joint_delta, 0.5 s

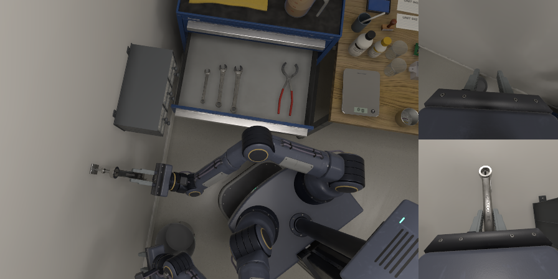R joints -42 86 21 71 -12 -78 150, 468 383 360, 62 62 49, 71 -70 0, 23. L joints -8 -27 -50 135 -94 38 -97, 217 537 282, 27 58 -77, 91 -42 1, 40. Torso joints 529. Camera 291 194 1352, 13 -8 -99, -58 -81 -1

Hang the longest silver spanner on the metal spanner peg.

R483611480303439507560477 L500500500501499500501500
